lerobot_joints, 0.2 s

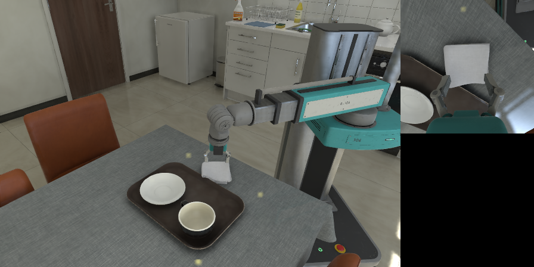R joints 73 59 59 -9 -94 -68, 189 -568 64, -18 2 -98, 10 100 0, 60. Torso joints 507. Camera 951 -692 655, -85 7 -53, 7 100 1
{"j1.pos": 73.1, "j2.pos": 58.6, "j3.pos": 58.6, "j4.pos": -9.5, "j5.pos": -93.9, "j6.pos": -67.9, "grip.pos": 86, "t1.pos": 506.5}

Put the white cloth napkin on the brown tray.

{"j1.pos": 73.1, "j2.pos": 58.6, "j3.pos": 58.6, "j4.pos": -9.5, "j5.pos": -93.9, "j6.pos": -67.9, "grip.pos": 86, "t1.pos": 487.9}
